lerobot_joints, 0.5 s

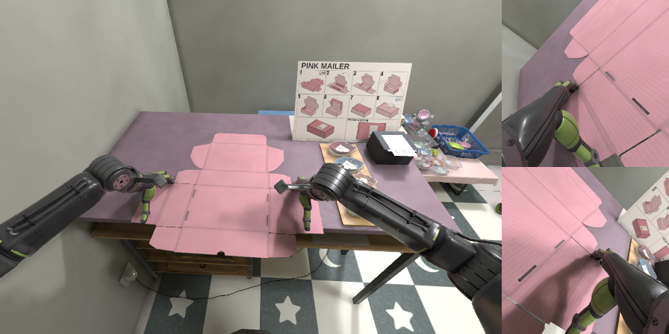R joints 47 35 -61 105 35 -81 52, 468 -125 810, -14 -1 -99, 99 10 -14, 96, tips 15 -32 111, 21 126 111, 4 130 110, -13 125 110, -29 120 89. L joints 32 55 -40 102 48 -69 29, 470 308 809, -14 1 -99, -98 9 15, 96, tips 15 37 106, 21 -130 107, 4 -131 108, -13 -131 104, -31 -125 83. Torso joints 395. Base. Head 3 46. Camera 76 5 1369, 71 3 -70, 5 -100 0
{"right_j1.pos": 46.8, "right_j2.pos": 35.1, "right_j3.pos": -61.1, "right_j4.pos": 104.6, "right_j5.pos": 34.9, "right_j6.pos": -81.0, "right_j7.pos": 52.5, "right_grip.pos": 100, "right_thumb_x.pos": 15.0, "right_thumb_y.pos": -31.5, "right_thumb_z.pos": 111.0, "right_index_x.pos": 20.7, "right_index_y.pos": 126.1, "right_index_z.pos": 110.8, "right_middle_x.pos": 4.1, "right_middle_y.pos": 130.5, "right_middle_z.pos": 110.0, "right_ring_x.pos": -12.6, "right_ring_y.pos": 124.9, "right_ring_z.pos": 109.7, "right_little_x.pos": -29.2, "right_little_y.pos": 120.5, "right_little_z.pos": 88.7, "left_j1.pos": 32.5, "left_j2.pos": 54.6, "left_j3.pos": -40.1, "left_j4.pos": 101.7, "left_j5.pos": 48.1, "left_j6.pos": -69.2, "left_j7.pos": 28.7, "left_grip.pos": 100, "left_thumb_x.pos": 14.9, "left_thumb_y.pos": 36.6, "left_thumb_z.pos": 105.9, "left_index_x.pos": 20.9, "left_index_y.pos": -130.2, "left_index_z.pos": 106.5, "left_middle_x.pos": 4.0, "left_middle_y.pos": -130.5, "left_middle_z.pos": 107.6, "left_ring_x.pos": -12.7, "left_ring_y.pos": -130.7, "left_ring_z.pos": 104.3, "left_little_x.pos": -30.8, "left_little_y.pos": -125.0, "left_little_z.pos": 83.2, "t1.pos": 395.0, "forward.pos": 0.0, "left.pos": 0.0, "turn_left.pos": 0.0, "pan.pos": 2.9, "tilt.pos": 45.8}

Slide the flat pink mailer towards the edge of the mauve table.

{"right_j1.pos": 45.7, "right_j2.pos": 35.9, "right_j3.pos": -61.2, "right_j4.pos": 106.9, "right_j5.pos": 35.8, "right_j6.pos": -82.8, "right_j7.pos": 53.4, "right_grip.pos": 100, "right_thumb_x.pos": 15.0, "right_thumb_y.pos": -19.7, "right_thumb_z.pos": 119.1, "right_index_x.pos": 20.7, "right_index_y.pos": 125.1, "right_index_z.pos": 110.7, "right_middle_x.pos": 3.7, "right_middle_y.pos": 108.1, "right_middle_z.pos": 124.8, "right_ring_x.pos": -12.7, "right_ring_y.pos": 108.1, "right_ring_z.pos": 120.9, "right_little_x.pos": -28.1, "right_little_y.pos": 106.3, "right_little_z.pos": 101.0, "left_j1.pos": 30.4, "left_j2.pos": 56.7, "left_j3.pos": -39.8, "left_j4.pos": 104.8, "left_j5.pos": 48.8, "left_j6.pos": -70.0, "left_j7.pos": 30.2, "left_grip.pos": 100, "left_thumb_x.pos": 14.1, "left_thumb_y.pos": 36.0, "left_thumb_z.pos": 105.9, "left_index_x.pos": 21.0, "left_index_y.pos": -129.9, "left_index_z.pos": 106.8, "left_middle_x.pos": 3.3, "left_middle_y.pos": -123.4, "left_middle_z.pos": 111.7, "left_ring_x.pos": -12.7, "left_ring_y.pos": -130.4, "left_ring_z.pos": 104.6, "left_little_x.pos": -30.8, "left_little_y.pos": -125.6, "left_little_z.pos": 83.6, "t1.pos": 394.6, "forward.pos": 0.1, "left.pos": 0.0, "turn_left.pos": 0.0, "pan.pos": 2.9, "tilt.pos": 45.8}
